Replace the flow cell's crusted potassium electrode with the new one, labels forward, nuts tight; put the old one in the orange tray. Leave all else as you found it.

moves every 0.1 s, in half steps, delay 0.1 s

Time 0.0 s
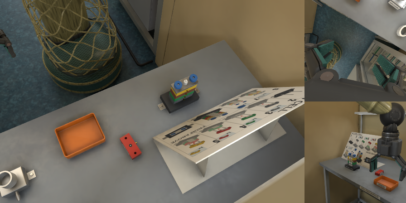C564 R405642342500600500422500437112e426521443

hold
R506498500500498500500
R517498502500496500496
R536498503500490500500
R555498504498484501495
R576500507500480500500
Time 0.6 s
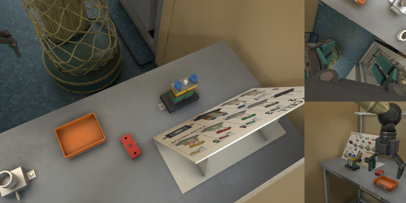C564 R410642342500600500426500433106e427522444

R595500508500474500494e494494510
R607498505500470500500e494494508
R611498506499470498495e511504510
R614500507499470498500e500502500
R616500509499470498495e491498490
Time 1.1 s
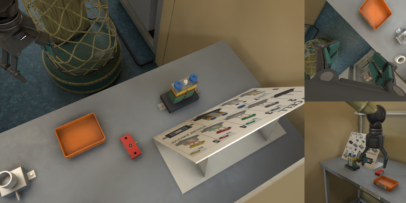C564 R437642344499600500445500417092e430522448

R612498508499470498500
R611500506499468498495e499504480
R616500507502468499500e495506472
R613500505501470498495
R611500506499470498500
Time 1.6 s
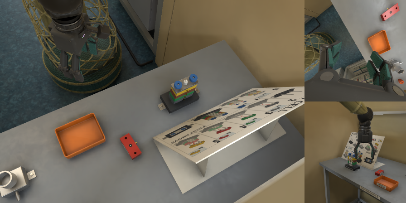C564 R468642346499600500472500404079e430523444

R614500509499470498495e508516467
R616500509499468498500e508518461
R611502504499468498495
R611502504499470498500
R614504509499470498494
